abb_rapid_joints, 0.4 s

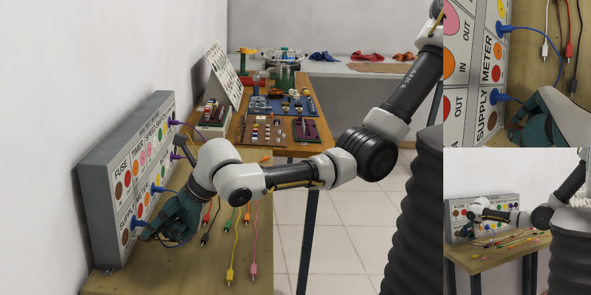R joints 31 1 65 -15 -66 156, 648 -299 60, 87 9 -48, -36 -54 -76, 2, tips 15 33 125, 16 56 126, 7 44 66, -10 42 60, -21 41 54. Torso joints 396. Base. Camera 752 303 532, -37 -83 -42, -91 41 0
MoveAbsJ [31.0,0.7,65.1,-15.2,-66.1,156.2], vmax, fine, tool0;
g_MoveTo 1.9;
Set_thumb [14.5,33.4,124.7];
Set_index [15.9,56.1,126.5];
Set_middle [6.7,44.5,65.9];
Set_ring [-10.3,41.6,59.6];
Set_little [-21.4,40.7,54.0];
Set_torso [396.1];
Set_base [0.0,0.0,0.0];

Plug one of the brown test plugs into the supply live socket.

MoveAbsJ [32.1,1.0,63.5,-14.7,-66.1,156.8], vmax, fine, tool0;
g_MoveTo 0.2;
Set_thumb [15.4,41.3,122.6];
Set_index [17.1,48.2,123.6];
Set_middle [6.7,44.6,66.0];
Set_ring [-10.5,42.0,59.5];
Set_little [-20.9,40.7,53.9];
Set_base [0.1,-0.2,0.0];
